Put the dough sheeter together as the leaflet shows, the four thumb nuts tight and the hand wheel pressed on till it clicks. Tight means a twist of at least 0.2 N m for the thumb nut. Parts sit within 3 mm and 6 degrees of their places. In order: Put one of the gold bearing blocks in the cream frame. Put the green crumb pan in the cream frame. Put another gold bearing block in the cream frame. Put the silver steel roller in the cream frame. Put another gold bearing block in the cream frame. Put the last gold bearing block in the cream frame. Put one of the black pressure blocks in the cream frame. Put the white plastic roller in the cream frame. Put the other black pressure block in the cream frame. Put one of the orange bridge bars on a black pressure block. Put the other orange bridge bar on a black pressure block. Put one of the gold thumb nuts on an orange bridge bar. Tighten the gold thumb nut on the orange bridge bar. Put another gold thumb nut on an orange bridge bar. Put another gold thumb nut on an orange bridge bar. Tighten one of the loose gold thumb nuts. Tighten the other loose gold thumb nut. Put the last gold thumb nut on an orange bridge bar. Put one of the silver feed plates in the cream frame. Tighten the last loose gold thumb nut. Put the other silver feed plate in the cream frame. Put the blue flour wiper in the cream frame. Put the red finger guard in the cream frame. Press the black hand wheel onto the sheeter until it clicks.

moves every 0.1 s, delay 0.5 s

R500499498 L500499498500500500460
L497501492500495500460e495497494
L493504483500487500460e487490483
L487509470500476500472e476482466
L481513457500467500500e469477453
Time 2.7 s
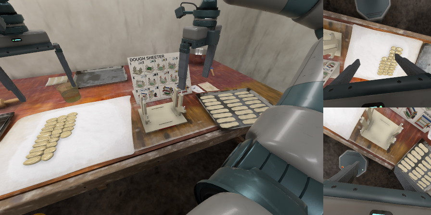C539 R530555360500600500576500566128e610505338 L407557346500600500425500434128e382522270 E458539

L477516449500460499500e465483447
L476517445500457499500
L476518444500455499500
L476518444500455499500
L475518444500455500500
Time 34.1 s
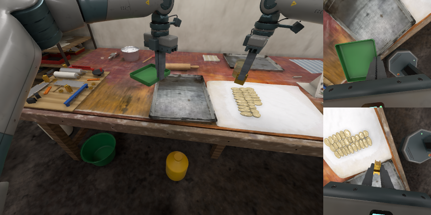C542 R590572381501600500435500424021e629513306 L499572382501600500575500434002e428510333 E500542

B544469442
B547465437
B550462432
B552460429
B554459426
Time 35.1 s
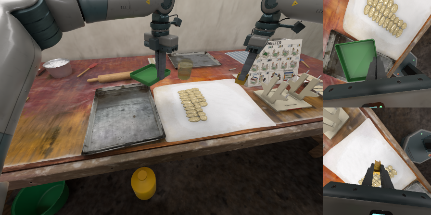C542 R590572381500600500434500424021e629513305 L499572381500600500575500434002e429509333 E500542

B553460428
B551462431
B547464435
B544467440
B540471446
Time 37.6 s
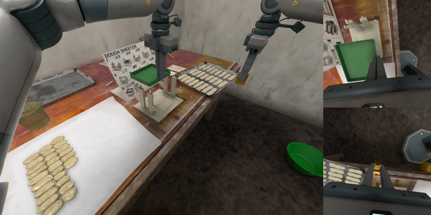C542 R590572381500600500434500424021e629513305 L499572381500600500575500434002e428509333 E500542

L526528531
L522540526501499500500
L514550517
L505556507
L500558501
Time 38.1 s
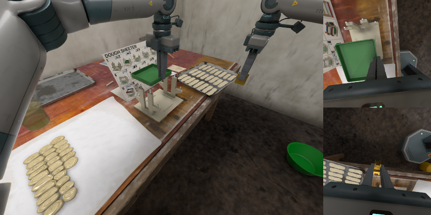C542 R590572381500600500434500424021e629513305 L501574384500600499575500434002e431510334 E500542

L498558499
L499557499
L499549499
L500537499
L499522498
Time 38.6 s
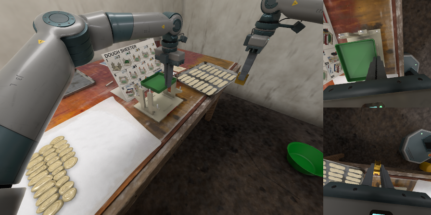C542 R590572380500600500434500424021e629513305 L508592392500600500576500435002e441522338 E500542

hold
hold
hold
hold
L499508500
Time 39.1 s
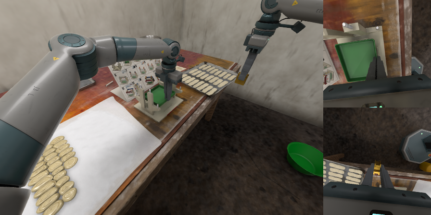C542 R590572380500600500434500424021e629513304 L508613392500600500576500435002e440533341 E500542

L499516499
L499522499500499501500
L499520499
L499516499
L499512499501500500500
hold
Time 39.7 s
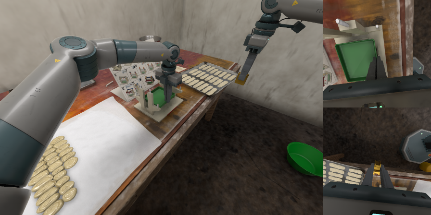C542 R590572381500600500434500424021e629513305 L508615392500600500576500435002e440535341 E500542

L499503499
hold
hold
L499499499
hold
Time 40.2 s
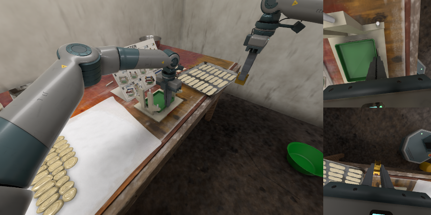C542 R590572380500600500434500424021e629513305 L508623392499600500577500436002e441540342 E500542

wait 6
L499499499500500500515
L499500499500500500510
L499502499
hold
hold
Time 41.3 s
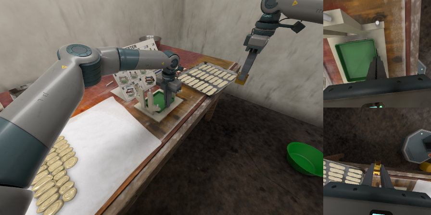C542 R590572381500600500434500424021e629513305 L508623392499600500577500436002e441540342 E500542

hold
L499496499
L499489499
L499478499
L499460499
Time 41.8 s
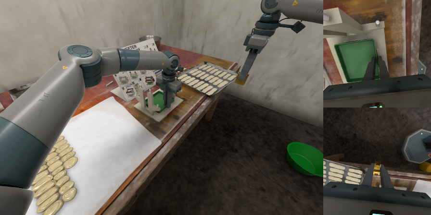C542 R590572381500600500434500424021e629513305 L508624392499600500577500436012e441540342 E500542

R496498498 L499443498
R487498498 L499430498
R474497499 L499424498
R456497500 L499423498
R441497500 L494425498500501500500
R430497500e462490525 L478437496500504500500
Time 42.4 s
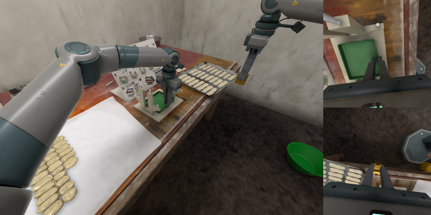C542 R590572380500600500434500424021e629513305 L508619392499600500577501436012e441537342 E500542

R426497500e458489526 L457452494500508500500
R424496500e454489526 L437470492500512500500
R423496500e452491526 L424484491500515500500
R424496499e450493525 L419492490500516500500
R425497500e447494524 L417496490499516500500
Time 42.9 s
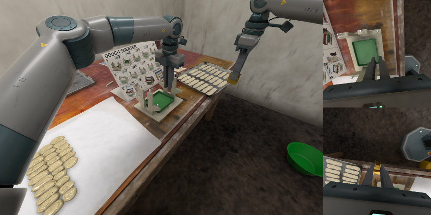C542 R579572381500600500434500424021e623512309 L508589392499600500576500436012e441522338 E500542

R425497500 L417496490499516500500
R425497499500499501500 L417496490499516500500e436505479
R425497500 L417496489499516500500e439505476
R425497500 L417496489499516500500
R425497500 L418496489500516500500
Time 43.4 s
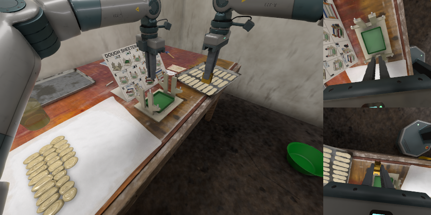C542 R549571382501600500434500424021e606507319 L485576390500600501565501424012e420515334 E500542

R425497500 L418497490500516500500
R426497500 L418496490500516501500
R429500499 L418496490500516501500
R438510499 L420496490500516501500e462510472
R451522499e452516505 L424496490500515501500e467508473
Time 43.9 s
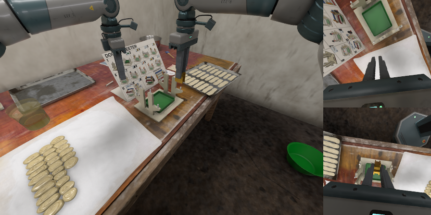C542 R518570382500600499435500424021e583505327 L451575387500600500546500411012e392516325 E500542

R471529499 L438496492499513501500
R487528499 L454496494500509501500
R498520499 L475498496500506501500
R502513499 L489498497
hold
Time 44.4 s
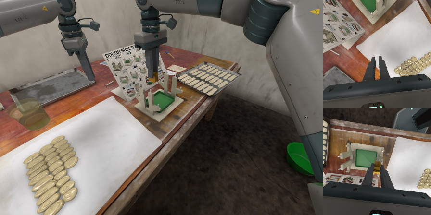C542 R488571383500600499435500424021e556507331 L417574383501600501524501403012e372521312 E500542

hold
hold
hold
hold
hold
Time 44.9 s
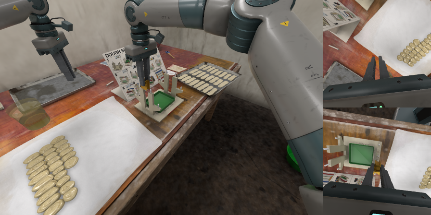C542 R481581383500600500435500424021e550511333 L399573382500600501511500401012e364523305 E500542

hold
hold
R503499498 L503498499
hold
R504499498
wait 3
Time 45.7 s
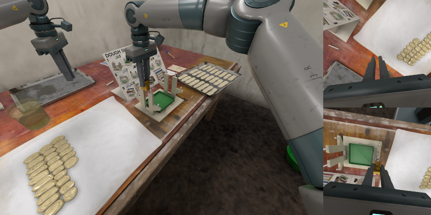C542 R481582383500600500435500424021e550512333 L399573381500600500511500401012e364523305 E500542

R500501498
R500504499501499499500
R500507499
R501507499
hold
hold
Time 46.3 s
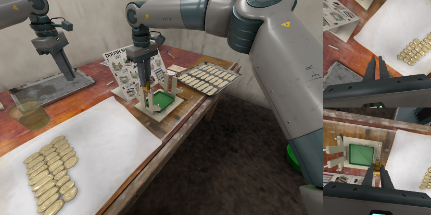C542 R482582383500600500435500424021e551512333 L399573382500600500511500401012e364523305 E500542

hold
R501499498
hold
hold
hold
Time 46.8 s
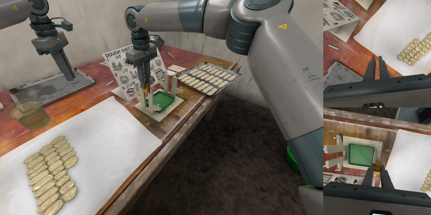C542 R481584383501600501436501423021e551513334 L399573382500600500511500401012e364523305 E500542

R501509499500500501500
R501521499
R501536499499500501500
R501544498 L502499499
R501548498
R501549498
R501543498500501501500
R501536498
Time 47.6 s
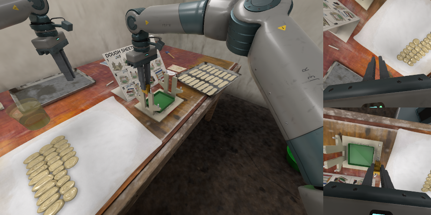C542 R481587383500600501436501423021e552514334 L399573382500600500511500401012e364523306 E500542

R500525499
R501517499
hold
hold
hold
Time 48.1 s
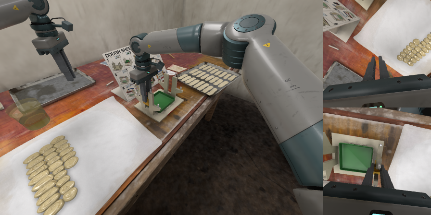C542 R481607383500600500435500424021e553524338 L399573382500600500511500401012e364523305 E500542

hold
R501499499
hold
hold
hold
